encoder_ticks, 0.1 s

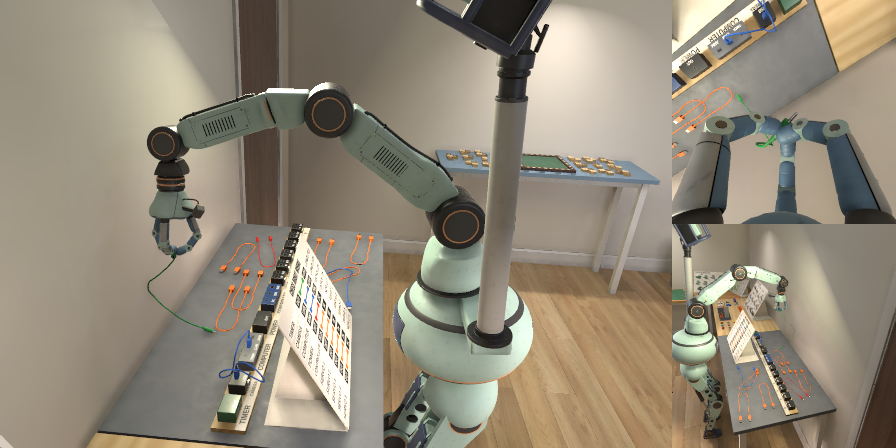R joints -5 41 64 10 70 -27, 619 102 304, -1 17 -99, 87 48 8, 1, tips 0 -12 134, -1 0 127, -8 10 134. Torso joints 313. Base. Camera 191 1072 843, 6 -91 -41, -100 -8 4
1986,2518,2772,2162,2843,1739,1,0,-12,134,-1,0,127,-8,10,134,313,0,0,2048

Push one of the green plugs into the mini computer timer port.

1953,2550,2796,2164,2781,1761,0,0,-2,127,-3,-2,126,0,-4,124,313,0,0,2048
